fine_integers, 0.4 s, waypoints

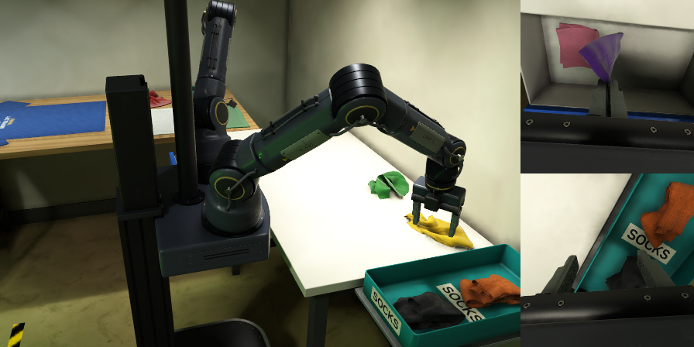R 541 -304 952, 14 10 -98, 57 -82 0, 79. L 141 558 883, 0 0 -100, 0 -100 0, 3. Base. Camera -147 -1109 1568, 25 86 -44, 96 -28 1
54083,-30446,95205,-29395,-9286,-2592,7928,14068,55772,88322,31389,-27,6,289,0,0,0

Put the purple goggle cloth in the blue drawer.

54072,-30411,95217,-29400,-9288,-2591,7928,13266,56756,73018,32720,22,2,520,-4,-16,-1
